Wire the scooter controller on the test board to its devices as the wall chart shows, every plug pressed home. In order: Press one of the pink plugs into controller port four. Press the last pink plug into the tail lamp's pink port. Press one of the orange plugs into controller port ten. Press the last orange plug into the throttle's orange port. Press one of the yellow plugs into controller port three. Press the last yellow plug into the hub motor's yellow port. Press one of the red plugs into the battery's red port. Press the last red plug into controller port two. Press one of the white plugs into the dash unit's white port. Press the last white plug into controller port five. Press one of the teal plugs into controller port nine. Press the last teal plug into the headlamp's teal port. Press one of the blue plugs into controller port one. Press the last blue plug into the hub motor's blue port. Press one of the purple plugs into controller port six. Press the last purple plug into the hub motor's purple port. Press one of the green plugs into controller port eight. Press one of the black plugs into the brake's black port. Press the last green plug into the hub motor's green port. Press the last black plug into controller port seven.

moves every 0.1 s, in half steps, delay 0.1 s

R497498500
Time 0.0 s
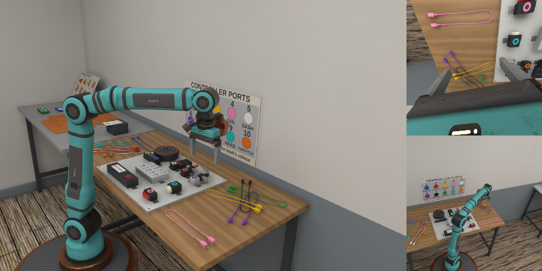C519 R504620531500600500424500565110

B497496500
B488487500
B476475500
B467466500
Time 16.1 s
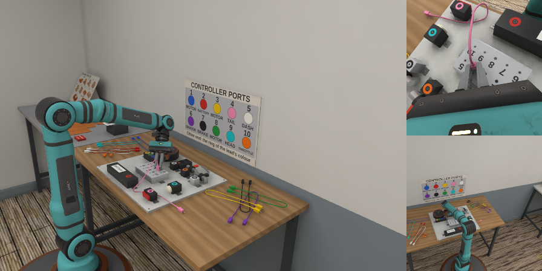C519 R448663598495575434400500508012

hold
hold
R500494498500500500510
R500494498500500500507
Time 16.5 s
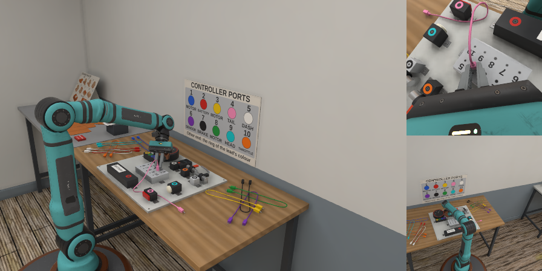C519 R448663598495576435400500508012

hold
R498498500
R498496500
R498488502
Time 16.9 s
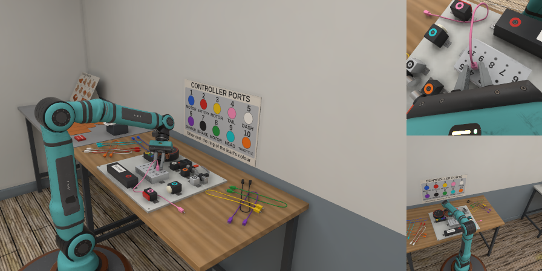C519 R448662598494576435400500508022

R499476506
R499450514502506498500
R500422520508514497500
R500388524516530497500
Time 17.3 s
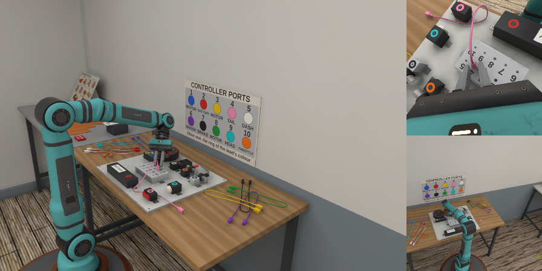C519 R448658599494576435400500509019

R500362520526546495500
R503348506535566489500
R507346486543580483500
R516364454545590476500
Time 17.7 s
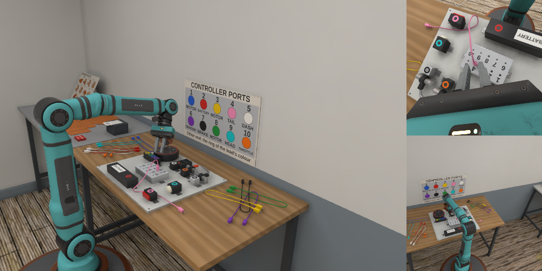C519 R448642602485583446404501528019

R524388423544594471500
R536424393541594466500
R544454371536592461500
R550476356531592457500
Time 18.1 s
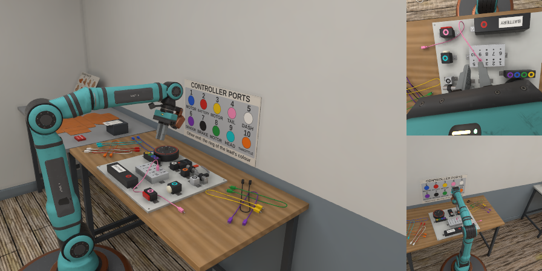C519 R452623594478595476428501569019

R553490344525594451500
R556500341519594448500
R556510341511596443500
R551532352504594442500
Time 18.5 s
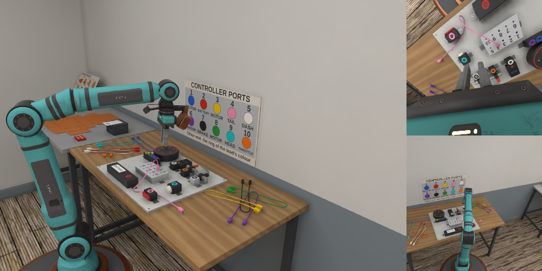C519 R461621569498600500475500597019

R546558366497596442500
R537590388490594443500
R532618406485594445500
R526636422480590449500
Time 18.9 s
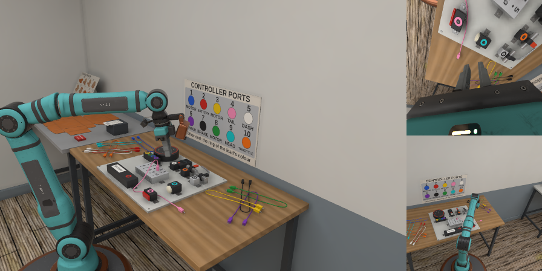C519 R467628551522597496519500598019

R522640432476584453500
R520632444476570463500
R520618452478554471500
R519596463484536482500
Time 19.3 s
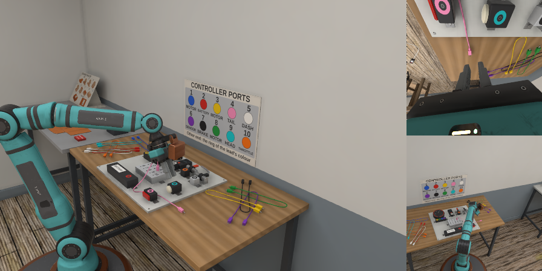C519 R472650539538587469563500577019

R518578469491520489500
R515558478
R511542483497504497500
R507528490
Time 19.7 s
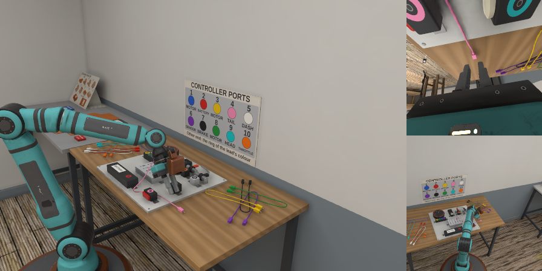C519 R475661535538583460572500569019

R504516493
R503508494
hold
hold
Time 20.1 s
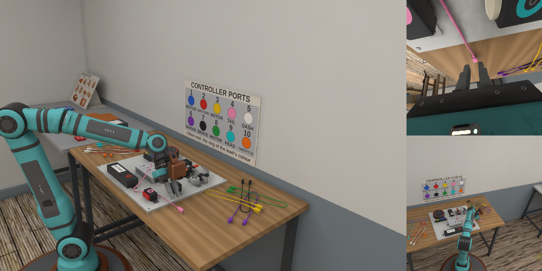C519 R476665533539583459573500569019

R499500499
hold
hold
R503506494501500501508
R507516490503500503500
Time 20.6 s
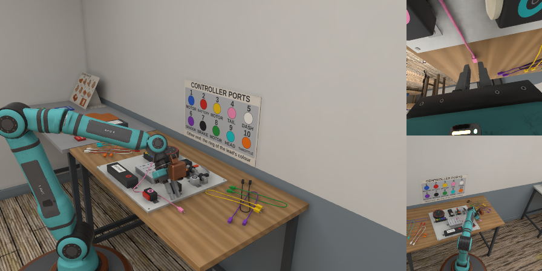C519 R476666533539583459573500569020

R517532483504498504500
R521542478504498504500
R522544477
R518540478
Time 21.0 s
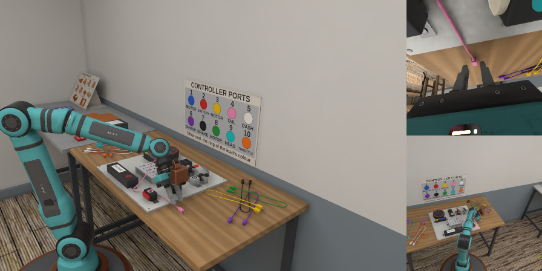C519 R478670531537584461572500569027

R512530484503500500500
R508520489
R504510493
hold
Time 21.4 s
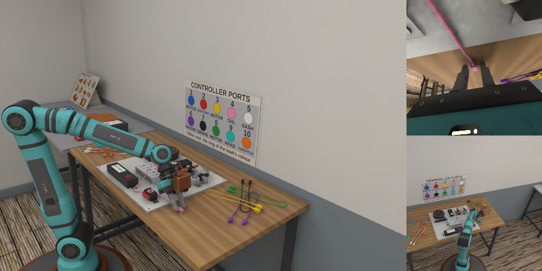C519 R481675528537585462572500569027

hold
hold
R497498500500500500473
hold
hold
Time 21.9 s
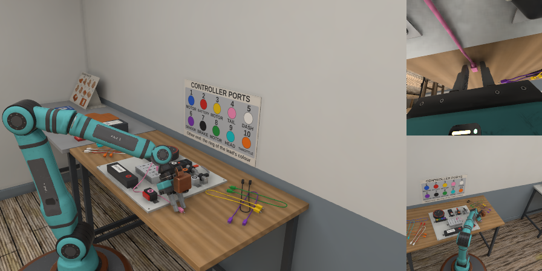C519 R481676528537585462572499569017

R499498499
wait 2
R499490499
R497478500501502501500
R492454503506506506500
R485432507513512512500
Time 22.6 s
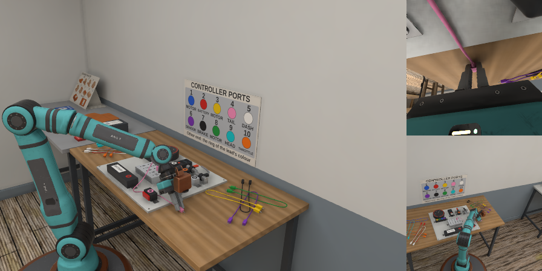C519 R481675528537585462572500569012

R473406513525522521500
R464388519535532527500
R456374523546540532500
R450366527554544535500
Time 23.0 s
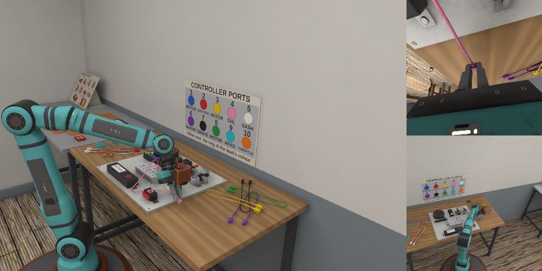C519 R478663530527591468578499562012

R446362531561546536500
R442362532564548533500
R438370535566550529500
R432382537568552525500
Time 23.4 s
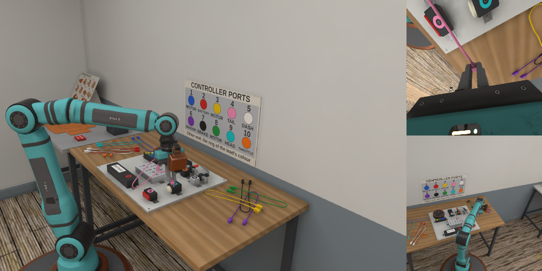C519 R469641535503600496592499539012

R429402541568554519500
R427424543569556514500
R434454541568560507500
R442482536568566502500
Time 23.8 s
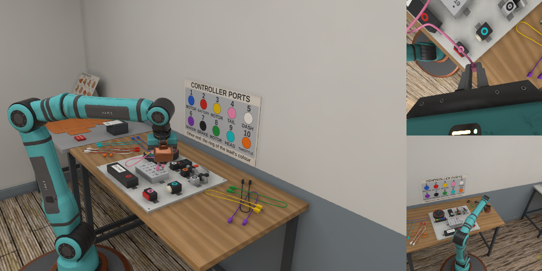C519 R461628540497597526599499514012

R454510529567568494500
R462532523564570491500
R470550518559568485500
R475564515555566480500
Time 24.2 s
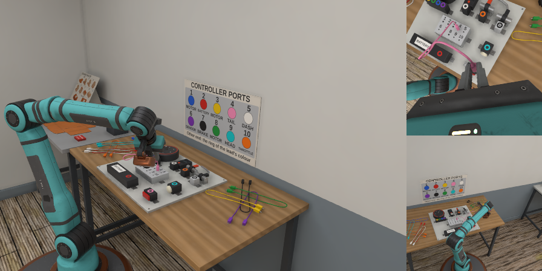C519 R452629545516579559597499475012

R477578513544556480500
R478586511536546481500
R483590506523532488500
R488588502514520492500
